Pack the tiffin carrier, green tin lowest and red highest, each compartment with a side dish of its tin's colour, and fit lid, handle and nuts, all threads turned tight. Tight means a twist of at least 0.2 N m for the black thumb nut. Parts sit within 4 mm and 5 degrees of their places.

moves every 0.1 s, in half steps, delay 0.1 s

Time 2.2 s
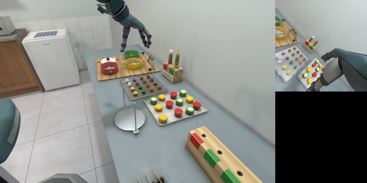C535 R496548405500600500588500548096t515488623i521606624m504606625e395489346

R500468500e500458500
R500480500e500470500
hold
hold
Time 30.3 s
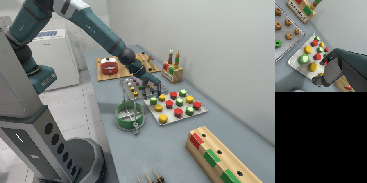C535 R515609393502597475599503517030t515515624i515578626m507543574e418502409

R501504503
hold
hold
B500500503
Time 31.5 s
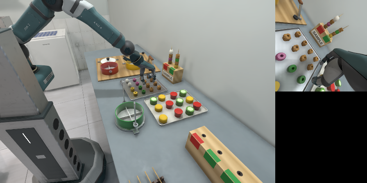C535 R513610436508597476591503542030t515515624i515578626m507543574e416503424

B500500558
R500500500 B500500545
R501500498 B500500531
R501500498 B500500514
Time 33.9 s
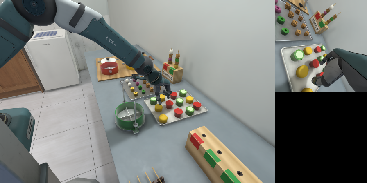C535 R531610387515597480574503568030t515515624i515578626m507543574e440503351

B443499511
B448500510
B454500508
B462500507
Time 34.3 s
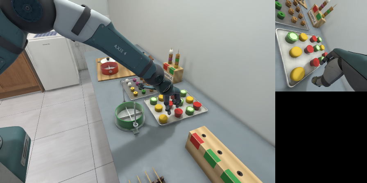C535 R539610370516597480572503570030t515515624i515578626m507543574e449503330

B470500507
B477500505
B484500504
hold
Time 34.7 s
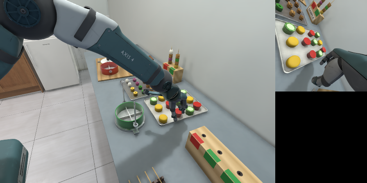C535 R543610362516597481570503571030t515515624i515578626m507543574e454503319

hold
hold
hold
hold
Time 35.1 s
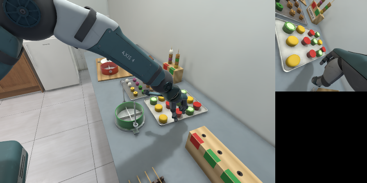C535 R543610362516597481570503571030t515515624i515578626m507543574e454503318

R503500514500498500500
R508500535500496500500
R517500562500492500500
R525500582500490500500
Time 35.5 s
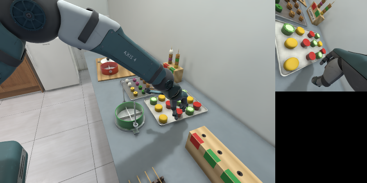C535 R544610366516597481569503572030t515515624i515578626m507543574e455505319

R527500598500488500500
R528500602500488500500
R528500602501488498500
R527504598501490498500
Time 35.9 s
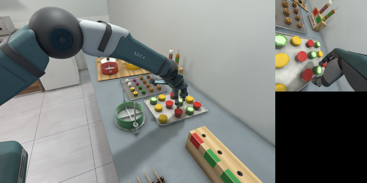C535 R550610386517597482563503578030t515515624i515578626m507543574e459516327

R520516582503492499500
R514528559
R510528531501498498500
R504522512
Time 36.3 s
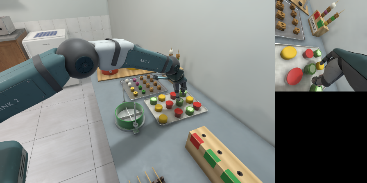C535 R554614401518597483559503581030t515515624i515578626m507543574e462532335

R500512504
hold
hold
R500498500500500500500
hold
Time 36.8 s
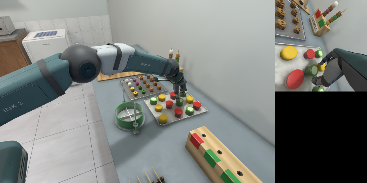C535 R555617402519597483558503581030t515515624i515578626m507543574e463537336

hold
R501506498
R501514496
R501522496
R501522498
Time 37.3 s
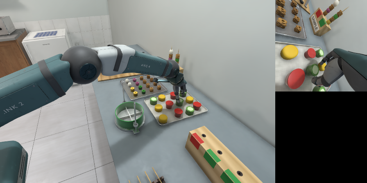C535 R555619401519597483558503581030t515515624i515578626m507543574e463537336

R500520500
R500516500
hold
R500502500
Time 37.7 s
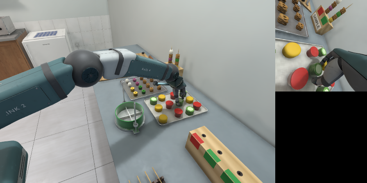C535 R555622401519597483558503581030t515515624i515578626m507543574e463540336

Rt500506500i500494500
hold
Ri500494500
Rt500504500i500494500
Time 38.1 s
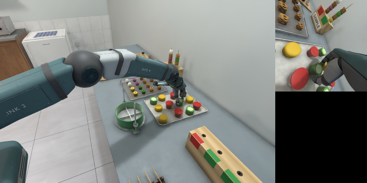C535 R555623401519597483558503581023t515520624i515574626m507543574e463540336

Rt500501500i500497500
Rt500503499i500496499m500500499
Rt500505499i500495499m500500497
hold
Rm500500497
hold
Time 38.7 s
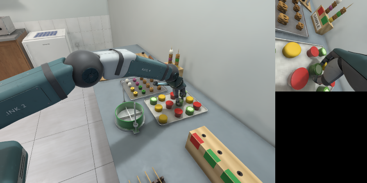C535 R555623401519597483558503581021t515521624i515571626m507543571e463540336

hold
R500484500
R500464500
R500432500
R498408499
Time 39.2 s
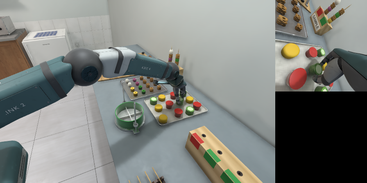C535 R555619401519597483558503581020t515521624i515571626m507543570e463538336

R498394499
R494392498
R479402492
R458418486500498500500
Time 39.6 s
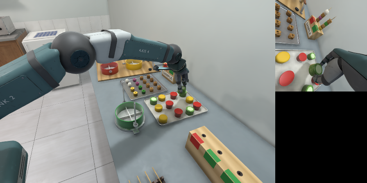C535 R555599401519597483558502581020t515522624i515570626m507543570e460527334

R429448480500496500500
R405476473500494500500
R394494469499494502500
R394500469499494502500
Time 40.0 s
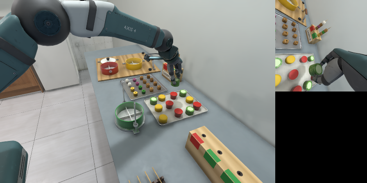C535 R541587397520597484556502583020t515522624i515570626m507543570e450507329

R394502471499494502500
R394502471499492502500
R394500469499492502500
R392500468499492502500
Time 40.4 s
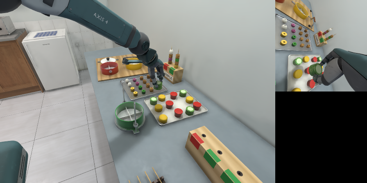C535 R519587391521597485552502585019t515522624i515570626m507543570e437491323

R394500471499492502500
R394502471499490502500
R394504471497490501500
R399510473499488502500
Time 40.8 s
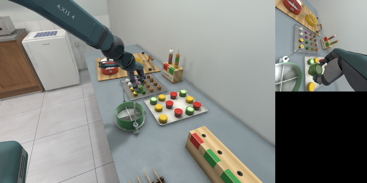C535 R497587384522597487547502588019t515522624i515570626m507543570e424482316

R419532478499490502500
R443558487499494502500
R470570495
R489570500
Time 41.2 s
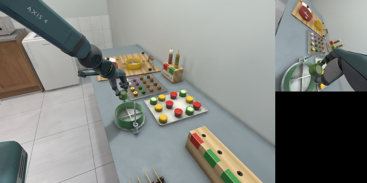C535 R480593379522597488541502591019t515522624i515570625m507543570e418478312

R497552501
R500532500
R500514500
hold
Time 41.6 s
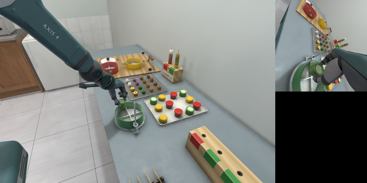C535 R479605379522597488541502591019t515522624i515570625m507543570e423482318

hold
hold
R496508500500498500500
R493520502
R493534502
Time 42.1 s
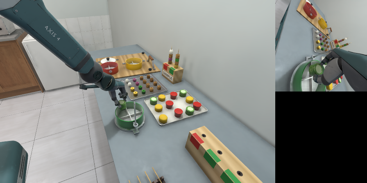C535 R479606379522597488540502592019t515522624i515570625m507543570e423483319

R497542501
R499542502
R499536502
R500526500
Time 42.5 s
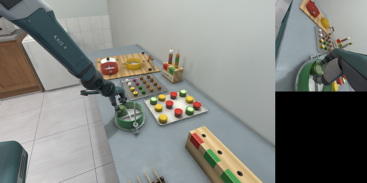C535 R478614379522597488540502592019t515522624i515570625m507543570e427486323

R498518499t500502500i501498500
R500510500t500501500i500499500
Rt500499500i500501500
Rt500497500i500503500
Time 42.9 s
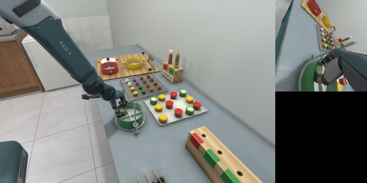C535 R478618379522597488540502592020t515522624i515570626m507543570e429489326

Rt500495500i500505500
hold
Rt500499500
hold
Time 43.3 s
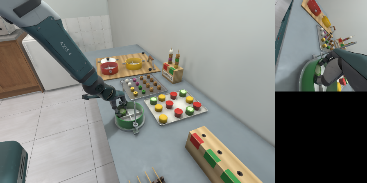C535 R478618379522597488540502592026t515518624i515575626m507543570e429489326

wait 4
R498486499i500501499
R498466499
R500436500i500502500m500500501
R502414501t500497500i500503500m500500503
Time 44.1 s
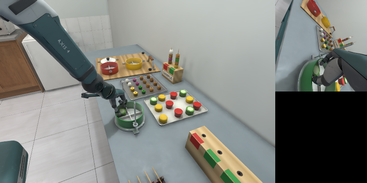C535 R478615379522597488540502592026t515518624i515576625m507543570e428487324

R509412505498498499500m500500504
R520426514499498497500i500501500
R546456530498496493500
R570480546499494491500
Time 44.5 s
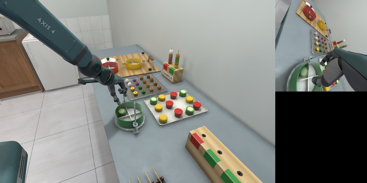C535 R480598381523597488539502592030t515516624i515578625m507543573e420480316

R584496555498494489500
R588500557498492489500
R588502557499492487500
R588502557499492487500
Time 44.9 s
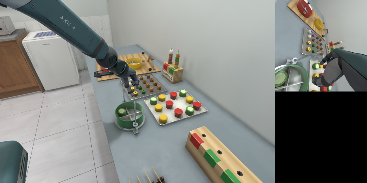C535 R496596391530595488535501594030t515516624i515578625m507543574e428486322

R586510556499492487500
R577522550498492489500
R554550538499494491500
R532574523500496494500
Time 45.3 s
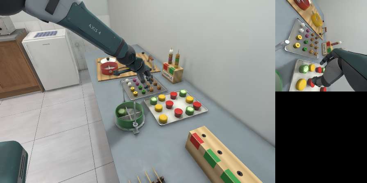C535 R514598402538592488529501596030t515516624i515578625m507543574e438496330

R514580509
R503570503
R500550500
R498530499
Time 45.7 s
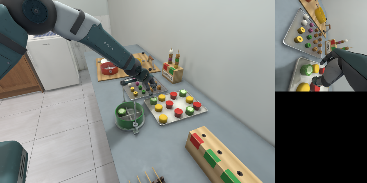C535 R518613405541590488528500596030t515516624i515578625m507543574e444506336

R498514499
hold
hold
hold
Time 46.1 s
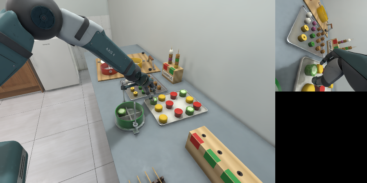C535 R518617405541590488528500596030t515516624i515578625m507543574e445508337

R493492495501502503500t500503500i500497500
R486480486502506505500t500504500m500500498
R474462473503510508500t500503500m499500500
R462448460504514512500t500499500i500501500m500500501
R454436453505516515500i500501500
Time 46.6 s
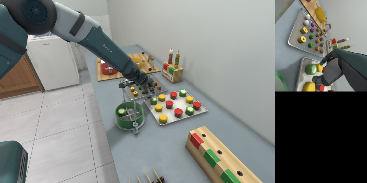C535 R515613403538592488532499595026t515519624i515576625m506543573e443504335

R449430449504518517500
R448428446504520517500
R448426444504520517500
R448428444504520517500
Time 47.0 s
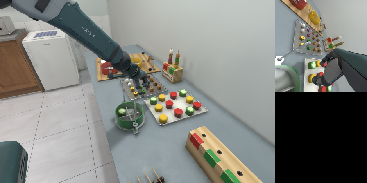C535 R504599392526596488543499590028t515517624i515577625m507543574e433490325

R448428446504522517500
R451432449504520517500
R454438453503518514500
R462448460502516511500
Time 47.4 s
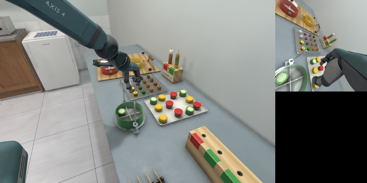C535 R493584382514598490556501583028t515517624i515577625m507543574e421479312

R471460468502512511500
R482474480502508507500
R490484488500506504500
R496492494
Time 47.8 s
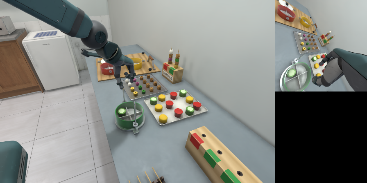C535 R486576375506599491563503578028t515517624i515577625m507543574e413475304

hold
hold
B500500501
R500498500 B500500510
B500500523
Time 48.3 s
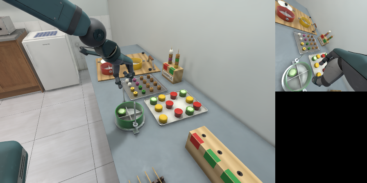C535 R486575374505599491564504577028t515517624i515577625m507543574e412475304

B500500530
B500500523
B498500510
B493500501
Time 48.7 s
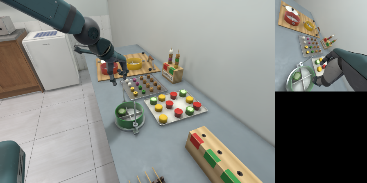C535 R479575380506599491558504581028t515517624i515577625m507543574e410475304

B489500498
R501500498
B497500495
B500500488
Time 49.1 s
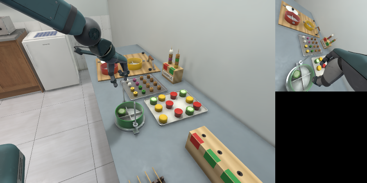C535 R481574376506599491558504581028t515517624i515577625m507543574e412475301

B500500477
B500500466
R501500498 B500500456
R500500500 B500500448
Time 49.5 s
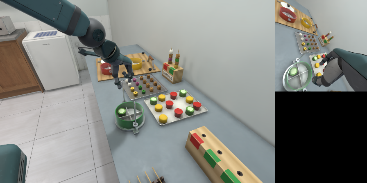C535 R486575372505599491563504578028t515517624i515577625m507543574e413475301

B500500441
R503500499 B500500434
B500500428
B500500423
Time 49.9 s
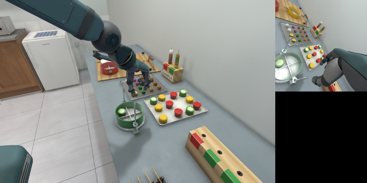C535 R502575357504599490575504566028t515517624i515577625m507543574e418475299

B500500420
B500500418
B500500416
B500500416
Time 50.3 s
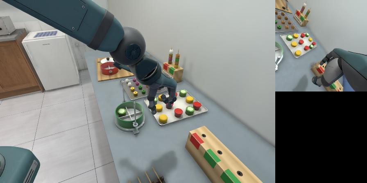C535 R519575332501599489588504547028t515517624i515577625m507543574e424475295

B501500417
B501500419
B500500423
B499500429
